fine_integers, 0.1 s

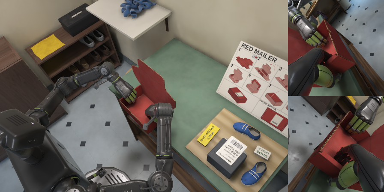R 527 -98 20, 8 -7 -99, 0 100 -7, 51, tips 15 14 124, 21 80 125, 4 81 125, -13 81 121, -27 83 110. L 518 110 25, 16 -5 -99, 5 100 -4, 8, tips 16 -38 122, 21 -61 124, 4 -62 124, -12 -62 120, -27 -63 109. Base. Camera 221 -609 1025, 30 54 -79, 74 -66 -17
52710,-9761,2023,6,30599,-1022,5141,1533,1379,12390,2082,7984,12532,381,8058,12515,-1256,8061,12122,-2730,8267,10951,51807,11048,2523,714,29817,-690,800,1591,-3816,12187,2054,-6076,12433,424,-6158,12364,-1227,-6226,12026,-2703,-6321,10921,0,0,0

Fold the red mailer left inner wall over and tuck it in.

52702,-10125,669,19,30600,-1560,5247,1530,1367,12389,2115,8183,12596,385,8064,12517,-1253,8081,12124,-2730,8285,10949,51829,10953,2252,585,29637,756,0,1791,-5808,11339,2009,-4633,11931,419,-5565,12163,-1234,-6006,12050,-2707,-6287,10922,11,-15,-6
